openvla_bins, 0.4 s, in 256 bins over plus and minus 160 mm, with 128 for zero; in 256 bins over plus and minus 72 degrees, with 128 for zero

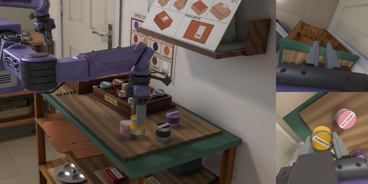R 1 85 1242, -4 94 34, -23 -34 91, 49. L -470 -257 1971, 7 86 51, 73 -39 56, 18. Base. Camera 1466, 5 -94 -35

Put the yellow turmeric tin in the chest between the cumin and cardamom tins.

110 91 193 126 171 144 107 128 128 128 128 128 128 49 128 128 128
